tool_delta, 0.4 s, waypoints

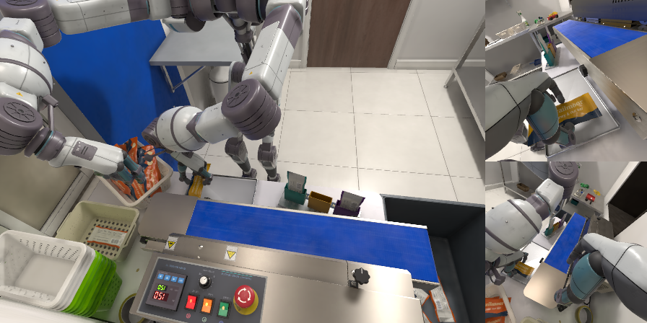R -378 520 384, -9 98 15, 98 11 -17, 48, tips 21 11 154, 21 105 155, 9 54 93. L -287 852 569, -5 98 -20, -98 -1 18, 33, tips 23 -21 142, 24 -92 139, 9 -55 79. Base. Camera 916, -10 79 61, 99 12 0

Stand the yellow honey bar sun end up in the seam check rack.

R500500500500500500501t500500500i500500500m500500500 L509478412487498481485t501491498i501508498m500500500 B500500500
